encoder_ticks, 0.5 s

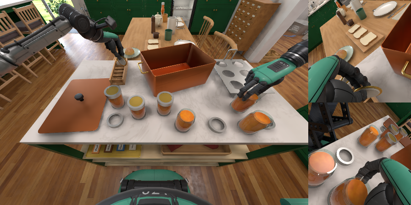R joints 97 78 -85 87 126 -97 -94, 428 -388 107, -1 0 -100, -27 96 0, 54, tips 15 12 124, 24 81 125, 6 82 125, -10 42 56, -22 41 51. L joints 87 47 -68 89 67 -62 32, 652 174 147, 8 -15 -99, -98 20 -11, 0, tips 14 -40 124, 28 -50 125, 7 -56 126, -10 -43 56, -22 -42 51. Torso joints 214. Base. Head 0 43. Camera 151 0 416, 61 0 -79, 0 -100 0
3148,2941,1080,3036,3483,947,976,54,15,12,124,24,81,125,6,82,125,-10,42,56,-22,41,51,3042,2588,1276,3063,2805,1343,2414,0,14,-40,124,28,-50,125,7,-56,126,-10,-43,56,-22,-42,51,214,0,0,2048,2049,2538

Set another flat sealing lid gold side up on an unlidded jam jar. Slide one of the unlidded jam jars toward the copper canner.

3149,2940,1081,3035,3483,945,977,40,18,46,116,23,65,123,6,65,122,-10,42,56,-21,41,51,2939,2788,1344,3383,2969,1568,2288,0,17,-69,110,21,-40,120,5,-40,117,-10,-43,56,-22,-42,51,215,0,0,2048,2049,2538
